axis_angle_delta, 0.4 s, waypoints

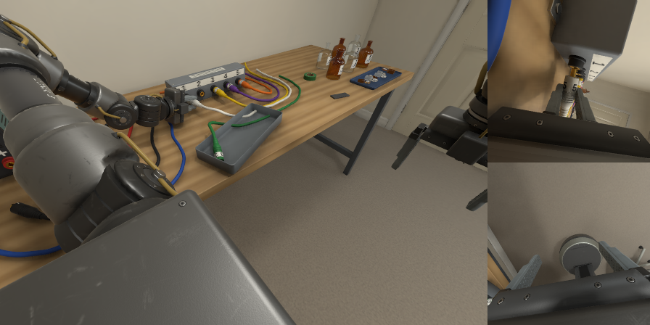R 518 41 951, 0 0 -100, 0 -100 0, 110. L 383 742 860, 86 40 -31, 30 9 95, 24. Camera 101 66 1228, 44 56 -70, 79 -62 0

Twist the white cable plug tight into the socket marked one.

right position: 0.0 -0.2 0.0; rotation: 0.99 -0.14 -0.06 0.1
left position: -0.1 -0.2 0.2; rotation: -0.17 0.96 0.24 16.9; gripper: 0.0
